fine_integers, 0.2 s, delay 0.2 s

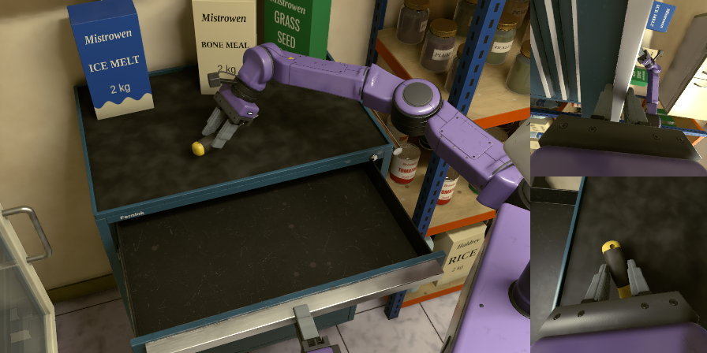R 743 -251 983, 36 50 -79, 88 -47 10, 34. L 382 22 895, 68 -74 0, 0 0 100, 23. Camera 185 541 1866, 32 -61 -73, -88 -47 0
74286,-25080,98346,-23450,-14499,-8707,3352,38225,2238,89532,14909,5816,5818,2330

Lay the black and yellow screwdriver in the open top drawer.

69921,-19278,102488,-24079,-13839,-8870,2384,38126,2322,89721,14910,5847,5835,0
